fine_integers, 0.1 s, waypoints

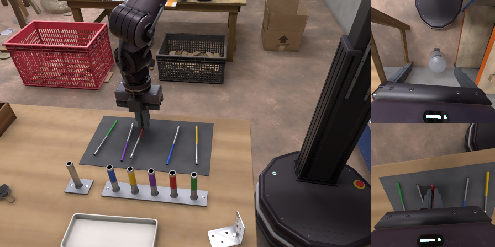R 283 -654 29, 0 0 -100, -2 100 0, 5. L 443 -29 176, 0 0 -100, 0 100 0, 110. Camera 838 -421 558, -73 -15 -67, -19 98 -2
28316,-65393,2909,253,-31377,18,471,44320,-2949,17630,-6,-31394,-34,11000

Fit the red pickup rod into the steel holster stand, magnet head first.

28208,-65476,5872,351,-31459,16,42,44267,-2910,17631,-6,-31407,-15,11000
